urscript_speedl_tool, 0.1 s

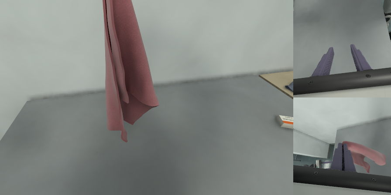R -53 -55 301, -61 65 46, 77 62 15, 3. L -399 352 162, 52 79 32, 26 21 -94, 50. Base. Head -17 40. Camera 739, 0 64 76, 100 0 0

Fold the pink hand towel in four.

speedl(in_tool([0.002, -0.011, 0.002, 0.04, -0.03, 0.67]), a=5) # right
rq_move(254) # right
speedl(in_tool([0.032, 0.014, 0.001, 0.10, 0.28, -0.01]), a=5) # left
rq_move(154) # left
set_base([0.000, 0.000, 0.00])
set_head([0.00, 0.00])
